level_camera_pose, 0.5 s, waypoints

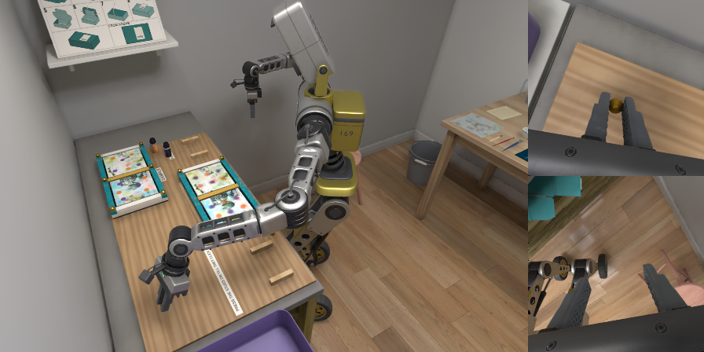R -62 811 1476, 0 100 0, -6 0 100, 66. L -279 851 500, -33 90 -27, -59 2 81, 17. Base. Camera 944, -1 63 77, 100 1 0
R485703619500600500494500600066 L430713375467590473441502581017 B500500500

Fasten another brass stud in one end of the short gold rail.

L432713414465594496490501600000
